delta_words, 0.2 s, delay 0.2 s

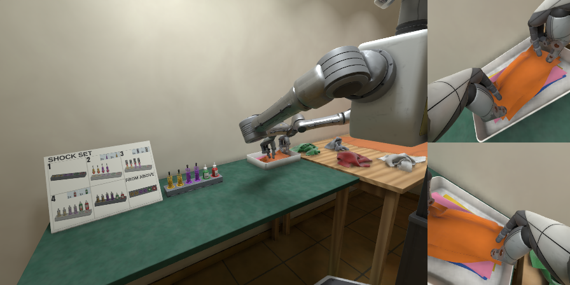R 474 426 1292, -1 98 -18, -44 15 89, 8, tips 16 33 134, 17 68 136, 7 47 80, -11 43 71. L 347 418 1173, 18 97 -18, 43 -24 -87, 8, tips 16 -33 135, 17 -68 136, 7 -47 80, -11 -43 71. Base. Camera 482, -1 25 97, 100 6 0

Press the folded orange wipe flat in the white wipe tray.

R left 1 up 15 near 5 tipaway 1 tipleft 1 open 1t500500500i500500500m500500499r500501500 L left 15 up 13 away 11 tipaway 3 tipleft 2 close 1t500500500i499500500m500500500r500500499 B500500500
